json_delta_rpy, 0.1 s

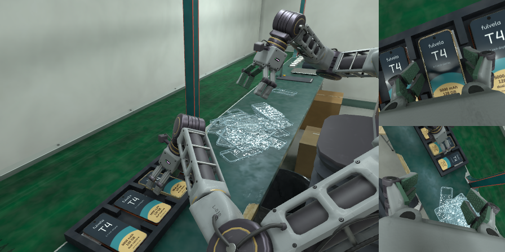R 461 -103 297, 33 37 -87, 75 -66 0, 104. L 648 162 39, 44 3 -90, 3 -100 -2, 96. Camera 202 712 565, 47 -77 -43, -86 -52 -2

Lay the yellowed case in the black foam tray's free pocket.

{"left": {"position": {"x": 0.0, "y": -0.1, "z": 7.0}}}
